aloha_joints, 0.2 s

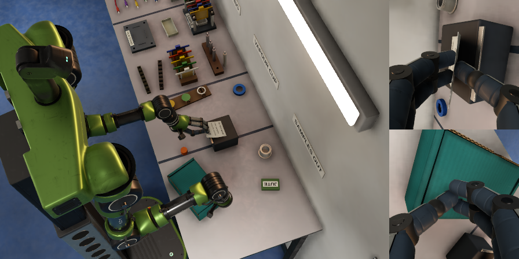R joints 2 -14 114 -7 -87 -129, 364 -191 985, -20 41 -89, -56 70 44, 0, tips 0 -4 144, 12 4 146, -12 5 146. L joints -9 -15 103 14 -70 -17, 496 87 979, 77 -43 -47, -49 8 -87, 0, tips 0 7 143, 12 -5 146, -12 -6 146. Torso joints 825. Base. Camera 113 -737 2707, 18 43 -88, 89 -46 -5
[-0.156, -0.258, 1.797, 0.248, -1.222, -0.293, 0.00, 0.000, 0.007, 0.143, 0.012, -0.005, 0.146, -0.012, -0.006, 0.146, 0.042, -0.250, 1.993, -0.124, -1.521, -2.245, 0.00, 0.000, -0.004, 0.144, 0.012, 0.004, 0.146, -0.012, 0.005, 0.146, 0.825, 0.000, 0.000, 0.000]

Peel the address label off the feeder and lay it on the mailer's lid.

[-0.193, -0.313, 1.946, 0.227, -1.303, -0.224, 0.00, 0.000, -0.001, 0.140, 0.012, 0.002, 0.142, -0.012, 0.002, 0.142, 0.042, -0.250, 1.993, -0.125, -1.521, -2.245, 0.00, 0.000, -0.003, 0.144, 0.012, 0.002, 0.146, -0.012, 0.005, 0.145, 0.825, 0.000, 0.000, 0.000]
